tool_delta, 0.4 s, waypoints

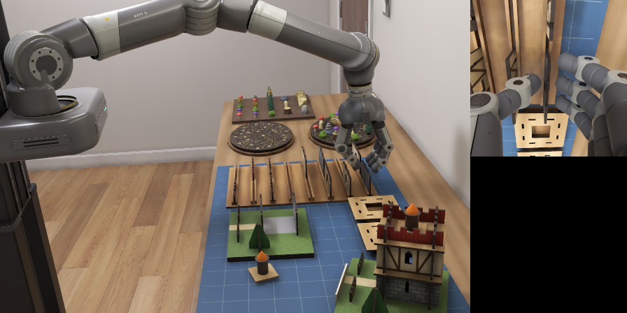R 289 543 1263, 7 100 0, 100 -7 -2, 17, tips 0 -22 176, 30 19 178, 0 19 179, -30 20 178. Base. Camera 624, -3 37 93, 100 8 0

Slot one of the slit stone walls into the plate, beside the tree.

R500500505500500500484t500508500i500491499m500490499r500494500 B500500500
